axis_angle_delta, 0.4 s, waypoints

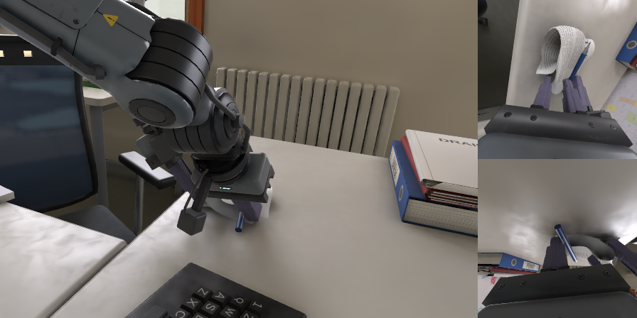R 553 -70 20, 26 56 -79, -96 22 -17, 0. L 479 -62 38, 58 3 -82, 82 4 58, 26. Base. Camera 599 -557 291, -14 92 -36, 98 18 7

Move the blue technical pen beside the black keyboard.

right position: -0.1 0.0 -0.1; rotation: -0.66 0.74 0.09 0.1
left position: -0.4 0.1 -0.3; rotation: 0.16 -0.99 -0.02 1.7; gripper: 1.6
base: 0.0 0.0 0.0
